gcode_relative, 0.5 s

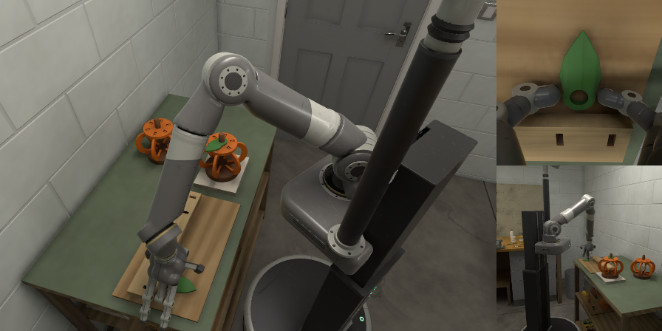R 243 487 17, 0 0 -100, -52 85 0, 44, tips 0 -35 158, 30 124 157, 0 32 160, -30 124 157. Base. Camera -196 623 971, 50 -48 -72, -66 -75 4

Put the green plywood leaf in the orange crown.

G91 G1 X-0.5 Y0.2 Z-2.6 A0.0 B0.0 C0.0 S19.4
M100 (thumb) 0.0 6.1 0.2
M100 (middle) 0.0 -6.8 0.2
